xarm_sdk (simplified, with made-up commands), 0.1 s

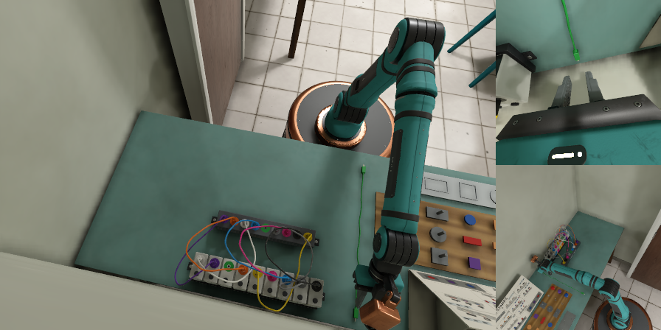R 839 364 89, 52 24 -82, -43 90 0, 28. Camera 1043 87 1002, -35 -23 -91, -59 81 2
arm.set_servo_cartesian([839.1, 363.5, 88.8, -179.9, 34.8, -154.7])
arm.set_gripper_position(214)

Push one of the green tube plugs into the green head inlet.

arm.set_servo_cartesian([840.4, 364.7, 84.4, -180.1, 36.2, -154.8])
